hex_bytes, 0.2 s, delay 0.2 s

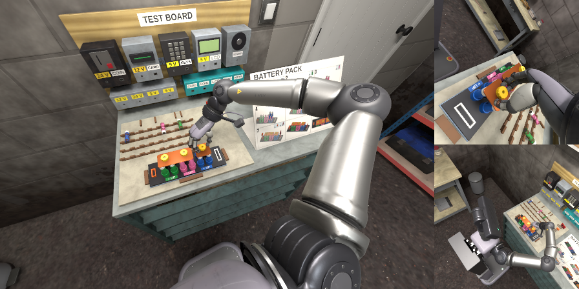R -51 438 334, 3 100 1, -86 3 -50, 27, tips 12 20 104, 20 60 106, 5 59 106, -9 36 48. Base. Head -25 52. Camera 1385, 0 79 61, 100 0 0

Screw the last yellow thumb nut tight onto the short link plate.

7FA8067FE7FE8032D5A7380080080080080080080D7F97F380080180D800800800800800
